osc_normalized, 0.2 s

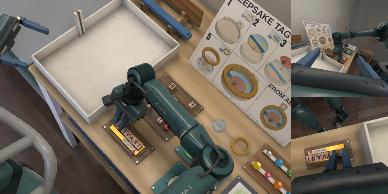R 416 -107 40, -36 23 -90, 53 85 0, 15. L 491 149 244, -9 -99 -7, -100 9 -1, 110. Base. Camera 10 -278 1092, 44 10 -89, 26 -97 2

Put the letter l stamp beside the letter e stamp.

[-0.001, -0.001, -0.007, 0.000, 0.000, 0.000, 1.00, 0.000, 0.000, 0.000, 0.000, 0.000, 0.000, -1.00, 0.000, 0.000, 0.000]
